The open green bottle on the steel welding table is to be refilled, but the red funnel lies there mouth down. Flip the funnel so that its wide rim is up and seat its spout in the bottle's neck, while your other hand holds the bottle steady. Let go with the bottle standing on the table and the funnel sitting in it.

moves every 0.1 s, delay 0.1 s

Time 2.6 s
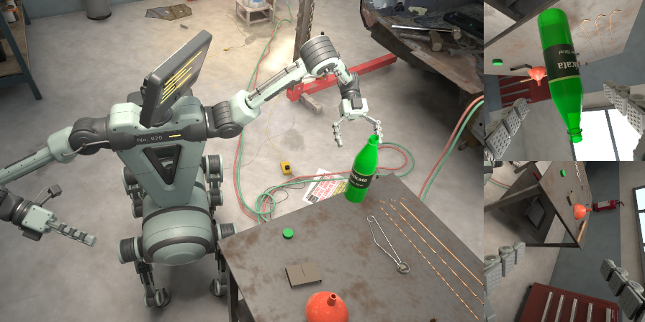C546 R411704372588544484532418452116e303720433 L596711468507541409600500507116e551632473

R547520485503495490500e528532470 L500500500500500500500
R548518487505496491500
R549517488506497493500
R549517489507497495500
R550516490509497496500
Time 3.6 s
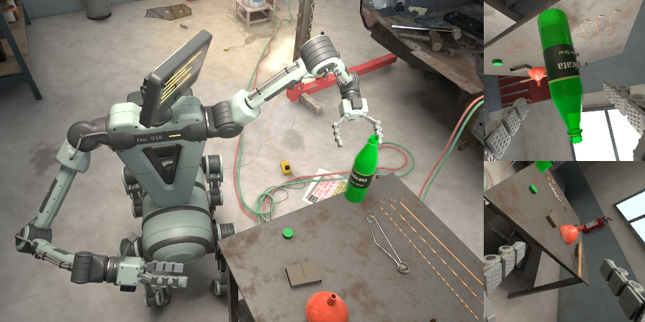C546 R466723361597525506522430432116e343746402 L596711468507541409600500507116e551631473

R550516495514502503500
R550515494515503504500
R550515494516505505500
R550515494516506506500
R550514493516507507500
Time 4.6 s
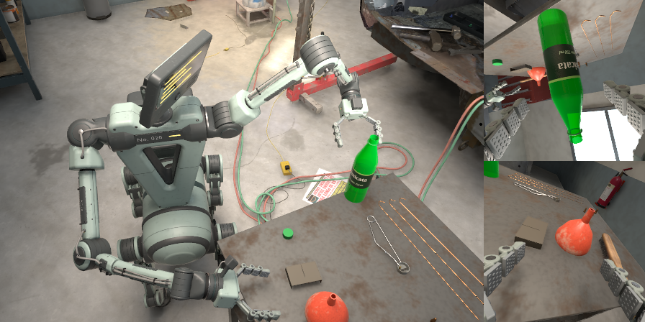C546 R523737355593537506513483402116e392742388 L596711468507541409600500507116e551631472

R541500488511513504500
R532499489508511503500e529484499
R520499491506509502500
R509500493
hold
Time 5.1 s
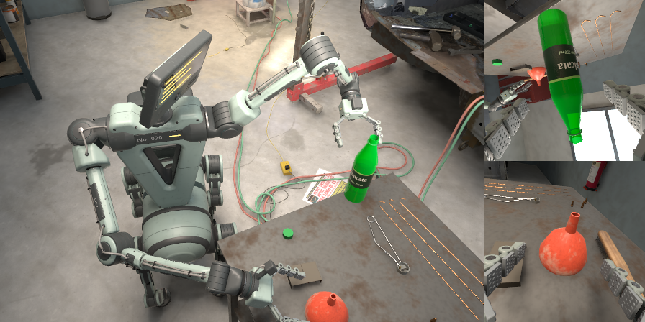C546 R541737351591542496495500400116e411734387 L596711468507541409600500507116e551632472

R499500498500501500500
hold
L500500500500500500484
R503502498 L500501497
R509505498 L500503494
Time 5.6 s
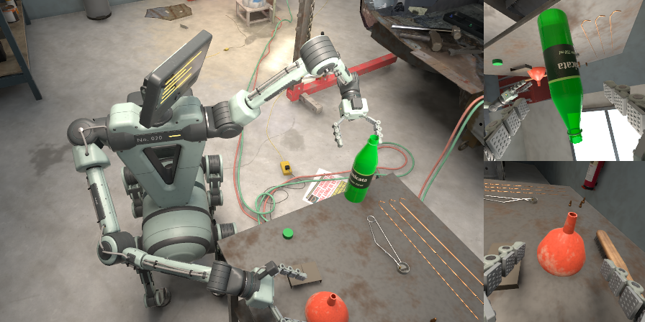C546 R541737350590542495494500400116e411734387 L596711468507541409600500507116e551632473

R517510499 L501506488
R524515499500501500500 L501510481
R527517498 L502512476
R525515498 L502512474e503506482
R521512498 L501511476e504508479
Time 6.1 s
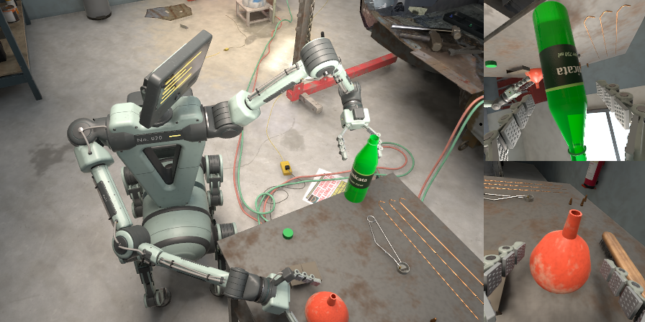C546 R553743350591542494494500400116e421732391 L597715459506541409600500507100e551632469

R516510499500501500486 L501510480500500500463e502505486
R511507500 L501506486
R508504499 L501503492
R504502499 L500501496
hold
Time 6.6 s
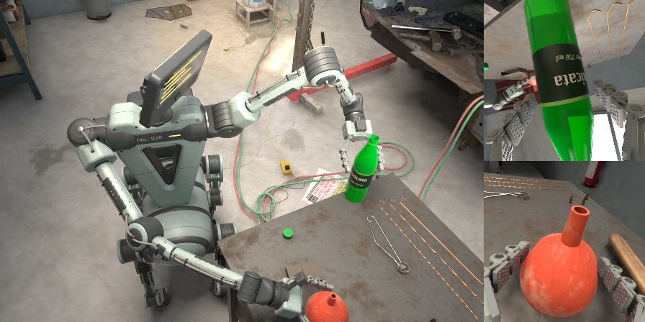C546 R560748349590542494493500400107e431728395 L597719451507541409600500507093e552634463

R500501500 L500500500
hold
hold
R500500500 L500500500
R500497500499500500500 L500498500
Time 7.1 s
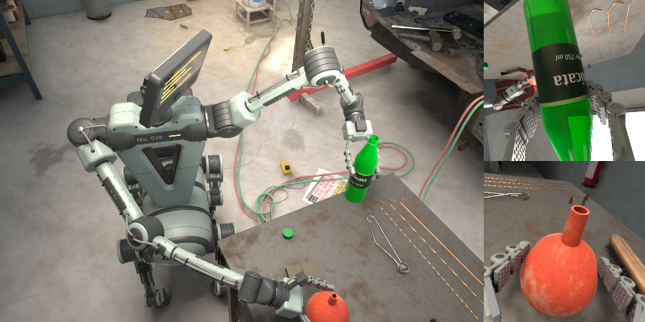C546 R560748349591542494493500400106e431728396 L597719450506541409600500507067e552634463

R500492500498500500500 L499494500
R500485500495500500500 L497488497500501500500
R500479500492500501500 L493484493499503500500
R500475500489500501500 L485485486499507500500
R499473500486500501500e492491490 L478487479500511500500
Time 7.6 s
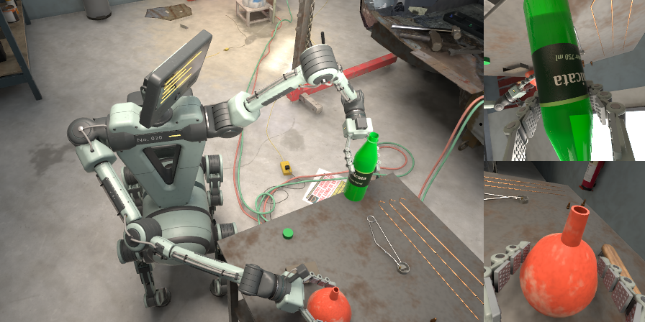C546 R560740349590542489493490401106e430727394 L595715448503541409600500504067e549632461

R498474500483500501500e491491489 L470491471500515499500
R498474502482499501500 L465496465499518499500
R498475502481499501500 L463499463500519500500
R498475503481500500500 L462499463500519500500
R498475504481500500500 L461498464500519500500
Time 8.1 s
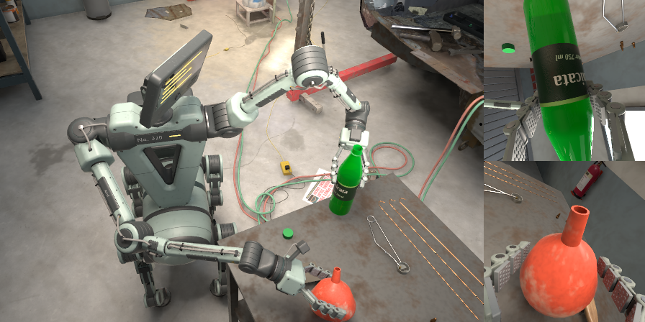C546 R559726350589538476494458410106e426722389 L577712430475541412596500473067e542628452

R498475504482500501500 L462499465500518500500
R497475505482500502500e495491494 L467503468500517500500
R496475506481500501500e495493494 L472506473499514500500
R496476506481500501500e495494495 L480509481499510500500
R496476507482500501500 L488511488500506500500
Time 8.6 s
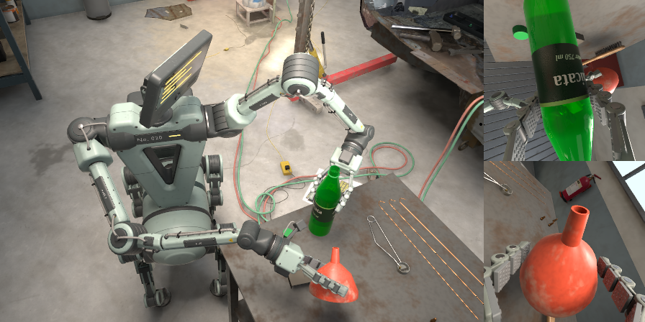C546 R558712353589529463495428431106e423719386 L559714413450540424583500445067e534627442

R496475508481499501500 L495511495500503500500
R496477509481500501500 L499509499
R496477509481500501500e497494496 L500505500
R496476509481500501500e496491495 L500502500
R495477510482500501500e496491495
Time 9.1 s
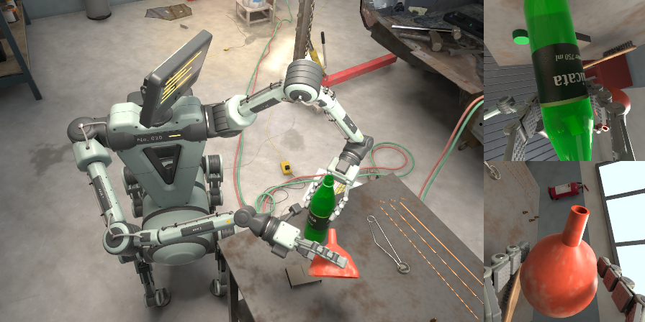C546 R555699357588516455497408461106e421717384 L557719410446540426581500441067e536630440

R496478512482500501500
R496478512481500501500
R495478512481500501500
R495479512481500501500
R496479513482500501500e495489495
